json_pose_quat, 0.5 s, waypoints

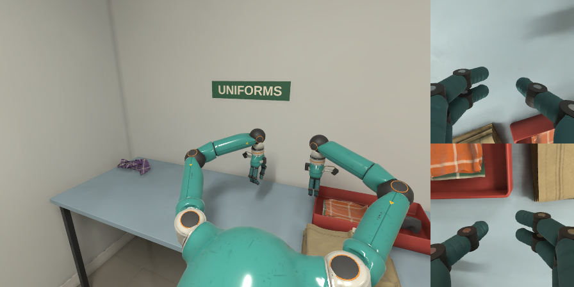R 573 -115 194, 17 0 -98, -98 1 -17, 30, tips 0 -25 146, 12 23 147, -12 23 147. L 580 143 192, 16 0 -99, 95 -27 16, 31, tips 0 25 146, 12 -23 146, -12 -23 147. Base. Camera -452 -159 735, 84 44 -32, 45 -89 -3
{"right": {"position": [0.573, -0.115, 0.194], "rotation": [0.060, -0.702, 0.706, -0.063], "gripper": 0.030, "thumb": [0.000, -0.025, 0.146], "index": [0.012, 0.023, 0.147], "middle": [-0.012, 0.023, 0.147]}, "left": {"position": [0.580, 0.143, 0.192], "rotation": [0.051, 0.794, 0.602, 0.065], "gripper": 0.031, "thumb": [0.000, 0.025, 0.146], "index": [0.012, -0.023, 0.146], "middle": [-0.012, -0.023, 0.147]}, "base": [0.000, 0.000, 0.000]}

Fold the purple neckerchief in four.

{"right": {"position": [0.572, -0.115, 0.194], "rotation": [0.059, -0.702, 0.707, -0.063], "gripper": 0.031, "thumb": [0.000, -0.025, 0.145], "middle": [-0.012, 0.024, 0.147]}, "left": {"rotation": [0.051, 0.792, 0.604, 0.066], "middle": [-0.012, -0.024, 0.147]}, "base": [-0.002, 0.084, 0.001]}
